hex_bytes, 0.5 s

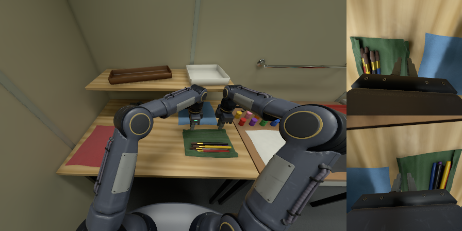R 272 500 459, 0 100 0, 0 0 -100, 15. L 109 501 455, 0 100 0, 0 0 100, 15. Base. Head 0 42. Camera 549, 0 67 74, 100 0 0

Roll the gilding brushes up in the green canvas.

7609397407FA7FB8007FF8D86F47468038077FC7FF800800800800800
